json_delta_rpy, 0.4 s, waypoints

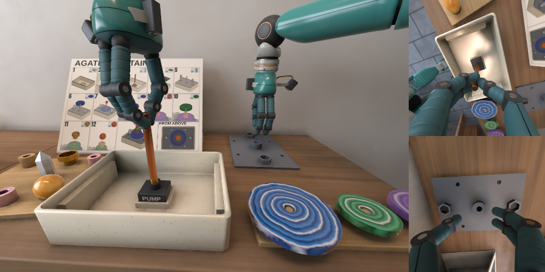R 612 -238 75, 1 0 -100, -98 21 -1, 54, tips 0 -36 145, 12 35 146, -12 35 146. L 433 41 156, -6 -1 -100, 84 -55 -4, 0, tips 0 9 145, 12 -3 144, -12 -12 147. Base. Head -9 21. Camera 195 -14 209, 93 -14 -35, -15 -99 0

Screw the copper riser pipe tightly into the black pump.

{"right": {"position": {"x": 0.1, "y": -0.1, "z": 0.0}, "thumb": {"thumb_x": 0.0, "thumb_y": 0.3, "thumb_z": 0.0}, "index": {"index_x": 0.0, "index_y": 0.4, "index_z": 0.0}, "middle": {"middle_x": 0.0, "middle_y": 0.4, "middle_z": 0.0}}, "left": {"position": {"x": -0.1, "y": -5.6, "z": -1.0}, "rotation": {"roll": 0.6, "pitch": -0.6, "yaw": -51.1}, "thumb": {"thumb_x": 0.0, "thumb_y": -6.0, "thumb_z": -2.4}, "index": {"index_x": 0.0, "index_y": 0.3, "index_z": -0.6}, "middle": {"middle_x": 0.0, "middle_y": 10.2, "middle_z": -3.9}}}
